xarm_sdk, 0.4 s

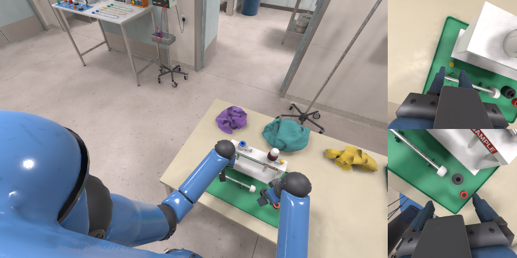R 482 -111 117, 19 5 -98, 76 -64 11, 94. L 551 122 77, 29 4 -96, 16 -99 1, 36. Base. Camera 98 36 867, 56 30 -77, 47 -88 0
right.set_servo_cartesian([481.6, -111.3, 116.6, 173.6, -9.2, 50.8])
right.set_gripper_position(850)
left.set_servo_cartesian([551.5, 122.5, 76.8, 179.3, -17.1, 9.7])
left.set_gripper_position(323)
base.move(0.0, 0.0, 0.0)

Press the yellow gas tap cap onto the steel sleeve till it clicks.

right.set_servo_cartesian([481.6, -111.0, 116.9, 173.6, -9.1, 50.8])
left.set_servo_cartesian([558.5, 124.7, 41.5, 179.9, -16.4, 9.8])
base.move(0.0, 0.1, 0.0)
